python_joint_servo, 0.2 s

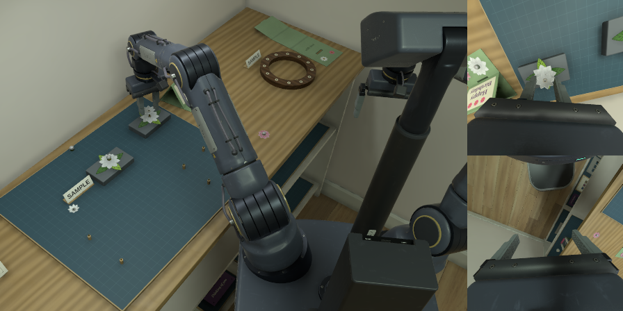R joints -27 13 7 99 -18 80 39, 367 -89 1110, 0 0 -100, 0 100 0, 110. L joints 23 43 -19 59 -4 68 3, 509 540 925, 0 0 -100, -61 79 0, 36. Torso joints 514. Base. Camera -599 264 1930, 69 1 -73, 8 -99 6
right.servo_j([-0.474, 0.220, 0.118, 1.732, -0.319, 1.402, 0.679])
right.gripper.move(0.110)
left.servo_j([0.409, 0.745, -0.328, 1.031, -0.068, 1.180, 0.049])
left.gripper.move(0.036)
torso.move(0.514)
base.move(0.000, 0.000, 0.000)

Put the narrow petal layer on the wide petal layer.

left.servo_j([0.412, 0.755, -0.325, 1.026, -0.068, 1.176, 0.041])
left.gripper.move(0.033)
